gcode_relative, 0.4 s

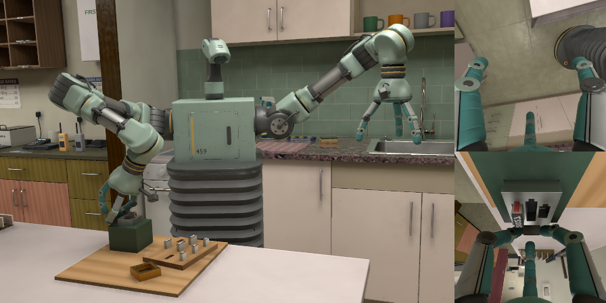R 413 -262 96, -15 -50 -86, 71 -65 26, 27, tips 0 -23 147, 22 13 146, -14 8 144. L 396 494 290, 0 0 -100, 0 -100 0, 142, tips 0 82 147, 71 -41 147, -71 -41 147. Camera 1620 144 463, -98 -7 -16, -6 100 -3

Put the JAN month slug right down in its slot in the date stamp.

T1 G91 G1 X1.7 Y3.2 Z1.5 A4.4 B-1.5 C-0.1 S12.5
